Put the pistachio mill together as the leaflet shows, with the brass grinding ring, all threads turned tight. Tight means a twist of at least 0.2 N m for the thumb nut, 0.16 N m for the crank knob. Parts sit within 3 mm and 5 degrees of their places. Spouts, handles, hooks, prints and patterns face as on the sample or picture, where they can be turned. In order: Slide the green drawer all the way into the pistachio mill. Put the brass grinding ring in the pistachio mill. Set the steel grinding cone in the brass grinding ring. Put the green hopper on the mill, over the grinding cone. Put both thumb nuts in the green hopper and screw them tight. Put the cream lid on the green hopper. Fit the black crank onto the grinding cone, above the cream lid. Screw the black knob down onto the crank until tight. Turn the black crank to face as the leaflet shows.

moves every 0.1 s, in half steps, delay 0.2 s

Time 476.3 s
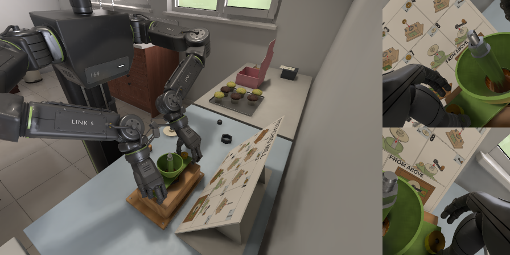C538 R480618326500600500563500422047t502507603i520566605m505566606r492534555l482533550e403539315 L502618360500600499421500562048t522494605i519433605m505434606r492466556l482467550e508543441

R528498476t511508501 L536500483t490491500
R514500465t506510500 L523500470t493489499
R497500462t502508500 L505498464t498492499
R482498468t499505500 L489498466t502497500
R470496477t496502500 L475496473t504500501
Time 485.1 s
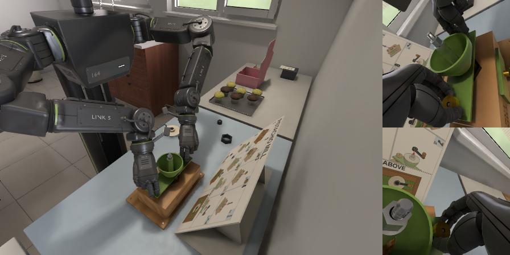C538 R477618329500600500529500404020t512522604i520555605m505555604r492535547l482535543e410541317 L498618362500600499491501600017t520477604i520447605m505447605r492465548l482465543e511535448

R500496500499502502500t500499500i500501500m500501500e508486503 Li499499500m500499500
R499498502500496500500t500499500i500502500m500502500e508484503 L500498503500496500500t499502500i500499500m500498500
R499498502500470500500t501499500i500503500m500503500e488480496 L499500504502478501500t498502500i500498500m500497500
R499498502502428501500t501499500i500503500m500503500 L500500503502448501500t498502500m500497500
R500500503502392501500t501497499i500505500m500504500r500500502l500499503e421492474 L500500503500422500500t495505500i500493499m500494500r500500502l500501503e499540494
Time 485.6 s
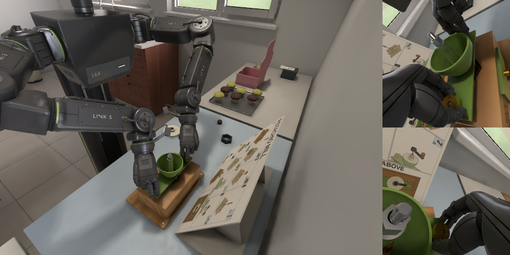C538 R477618329500600500528500404025t512519605i520556605m505556604r492535547l482535543e411540318 L499618362500600499492501600021t522479604i520445606m505445605r492466548l482465543e512534448

R498500503502370501500r500499503e402502472 L500496500500404500500t495504500i500493499r499499504
R498498503500360500500t500499500m500503501r500498504l500499505e402508477 L500496500498398499500t495502500r499500504l501502503
R495498504500354500500r500499505e414506484 L499496502498396499500t496500500i500499500l500501504
R498498503500364497500t500501500 L500498503498412499500r500500502
R500494503501382496500r500501503l500500501e483468499 L500498503500442497500r500500502
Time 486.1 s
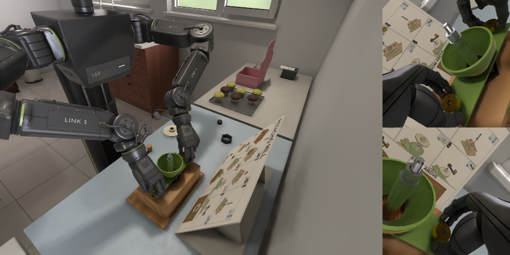C538 R477618329498600501581502442033t513516604i520561605m505561605r492534550l482534546e398538314 L499618362499600500446499584033t516484604i520437605m505439606r492466552l482467546e511540446

R503494500502402494500r500500502l501499502e508468503 Lm501500500l500500501
R506494499502418494500e504498501 L500498503r500500502
R506494499499442494500
hold
R499496504500484497500
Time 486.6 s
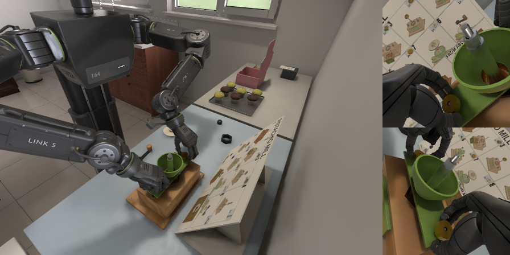C538 R477618329498600500598502518032t513517604i520562605m505561605r492534555l482533550e392535313 L499618362500600500418500558033t513483604i520438605m505438606r492466555l482467549e508544441

hold
hold
hold
hold
R499500502500498500500t500502500i500498500m500497500
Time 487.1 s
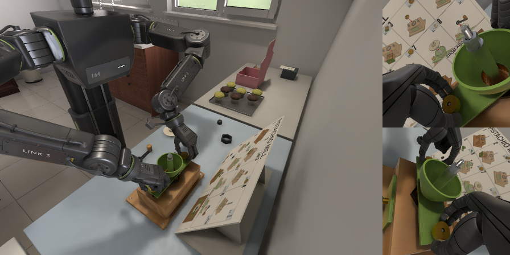C538 R477618329500600500595500532032t513517604i520562605m505562605r492534555l482533550e392536313 L499618362500600500418500557033t513483604i520438605m506438606r492466556l482467549e508544440

R499500502500496500500t500504500i500495500m500495500
R498498503500498500500t500504500i500495500m500495500
R499498504500502500500t500504500i500495500m500495500e496508499
R499498504500506500500t500504500i500495500m500495500e496508499
R499498504500514500500t500499500i500499500m500497500e496506499
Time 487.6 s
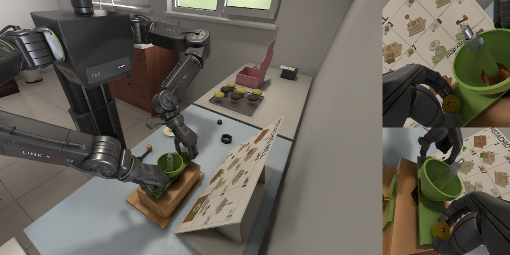C538 R477618329500600500594500533024t513520604i520557605m505557605r492534555l482533550e392537313 L499618362500600500418500557033t513483604i520438605m506438606r492466556l482467549e508544440

R498500503499536502500t500507498i499497499m500497498e490516497
R498500503499558502500t501514496i499494498m500494497r500500498l500500498e481530498 Le498502499
R498500503500582500500t502520494i499491497m499491496
R500498500498598499500t503518495i499491497r500500497l501500498
R501496498498610496500t504516495m500490496l501500498
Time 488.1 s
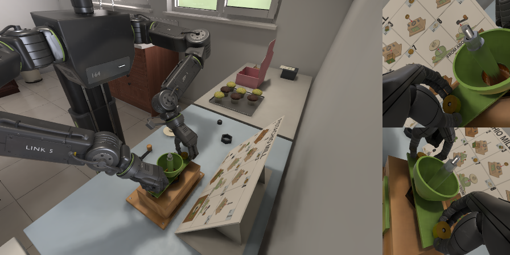C538 R477618329498600500599502513021t511522604i520556605m505556605r492534554l482533549e390539312 L499618362500600500418500557033t513483604i520438605m506438606r492466556l482467549e508544440

R501496498496614495500r500500498
R500496500496616495500m500490496r500500498l500500498e549528508
R500496500497616498500r500500498l500500498e570514511
R502496501498616499500e595492518
R500498503498616499500t502517495r499500498l500500498e610466525
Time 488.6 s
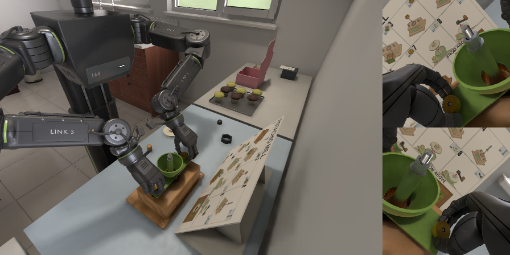C538 R477618329499600501582501443020t513522604i520555605m505555605r492534551l483533546e391548313 L499618362500600500418500557033t513483604i520438605m506438606r492466556l482467549e508544440

R499496502497598500500e608444528
R500496500496564499500
Rt505518495m500492497r500501499l500501499
hold
R497496500
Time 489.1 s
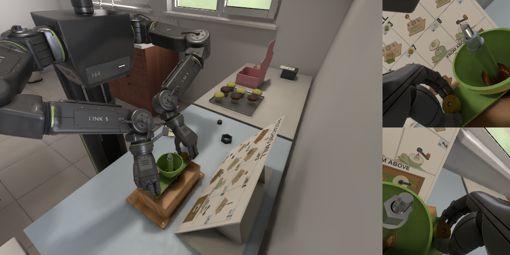C538 R477618329500600500532500405020t511522604i520554605m505554605r492533549l482533544e409542317 L499618362500600500418500557033t513483604i520438605m506438606r492466556l482467549e508544440

hold
Rt506519494r500501499l500501500
R499496502502502501500t503510498i499496499m499496498e509492502
R499496502502504501500t499500500i499500500m499500500r500499500l500499500e511486506
R500496500500502500500t500499500i500501500m500501500r500499501l500499500e514480505
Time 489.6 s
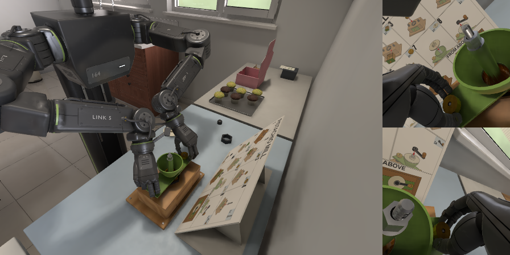C538 R477618329500600499529500404020t511521604i520554605m506554605r492535548l482534543e411541317 L499618362500600500418500557033t513483604i520438605m506438606r492466556l482467549e508544440

R499496502500496500500t500499500i500501500m501502500e509480505
R499498502500472500500t501499500i500502500m501502500e488482496
R499500502500436500500t501498500i500503500m500503500
R499500502502402501500t501496500i500503500m500504500e426498475
R498498503502384501500m500503500e410504473
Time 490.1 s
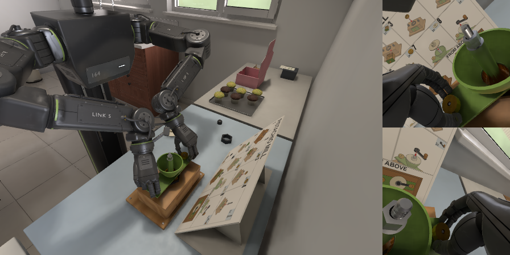C538 R477618329500600500535500406026t511518604i520557605m506557605r492534548l482534543e412538318 L499618362500600500418500557033t513483604i520438605m506438606r492466556l482467549e508544440

R498498503500374500500t500499500m500502500e403512475
R498498503501370498500i500502500m500502500r500500503l501499502e415508482
R500496503500390497500t501501500l501499504
R502494501499428494500t501501500i500502500r500499503
Rt501501500r500501503
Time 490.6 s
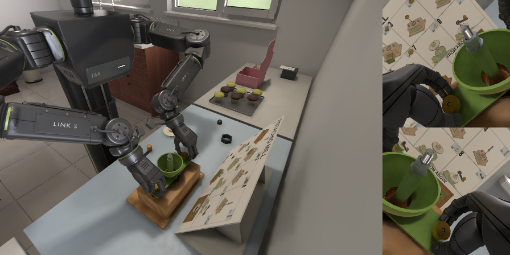C538 R477618329498600501591502459032t511516604i520560605m506561605r492534550l482533544e396538313 L499618362500600500418500557033t513483604i520438605m506438606r492466556l482467549e508544440

Rr500501503l500500501
Rl500500501
Rr500500502l500500501
Rl500500502
Rt500505500i500496500m499495500
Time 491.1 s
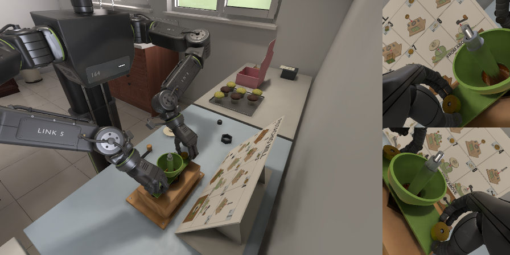C538 R477618329500600500598500481032t512517604i520561605m506562605r492534555l482532548e391537313 L499618362500600500418500557033t513483604i520438605m506438606r492466556l482467549e508544440

R499500504500498500500
Ri500496500m500495500
Rt500499500i500496500m500495500
R500500503500504500500i500496500m500495500
R499500502499508502500i500496500m500495500
R498500503499524502500t501505499i499499500m500499499
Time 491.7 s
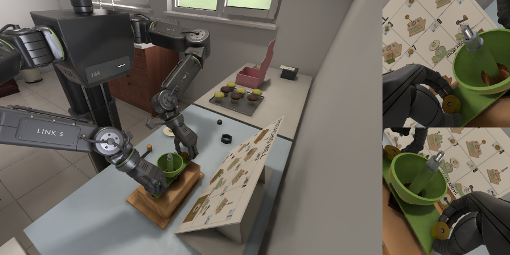C538 R477618329500600500598500481024t512519604i520557605m505556605r492534555l482532550e391537313 L499618362500600500418500557033t513483604i520438605m506438606r492466556l482467549e508544440

R498498503499550502500t502513498i499496499m500496498r500500498l500501499
R498498503500572500500t502519495i498493497m500493496l501500498
R499498502498588499500t502519495i499491497m499490496r500500497l501500498
R499498502498594499500t504519495i499490497m499488495l501500498
R499496502498596499500t506518495r500500498l500500498e563518513
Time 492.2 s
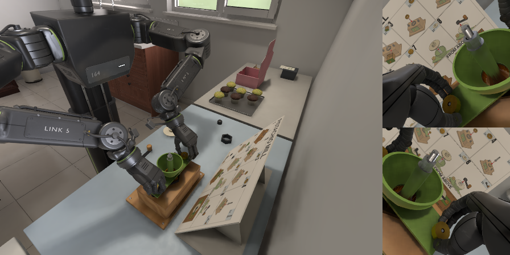C538 R477618329499600500592501461021t511521604i520555605m506554605r492534554l482533549e393540313 L499618362500600500418500557033t513483604i520438605m506438606r492466556l482467549e508544440

R499498502498596499500t508518495m500491497r500500498l500500498e576504519
R498498503498596499500r500500498l500500498e587486525
R498496503497580500500t510519495r500500498e582478525
R500496503497552500500
Rt513519494i497491497m499490495r499500498l500501499
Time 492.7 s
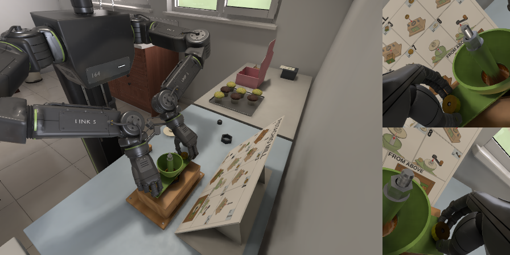C538 R477618329500600501550501413018t507522604i521553605m505553605r492534551l482533545e404543315 L499618362500600500418500557033t513483604i520438605m506438606r492466556l482467549e508544440

hold
hold
Rt512519494r500501499l500501499
R497498500500502500500
Rt506510498i499496499m500495498
